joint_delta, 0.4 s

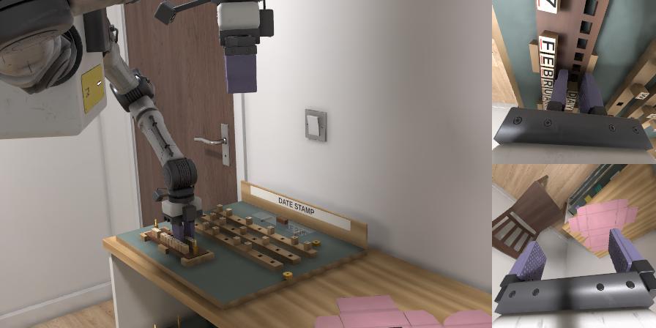R joints 139 75 -120 126 -70 98 -131, 365 -367 1400, 0 0 -100, 0 100 0, 94. L joints 12 65 -72 116 34 -58 6, 223 337 895, 0 0 -100, 83 55 0, 21. Torso joints 661. Base. Camera 332 -1241 1513, 4 96 -26, 100 -5 -4

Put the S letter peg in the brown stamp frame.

L504512504521508489502503 B500500500
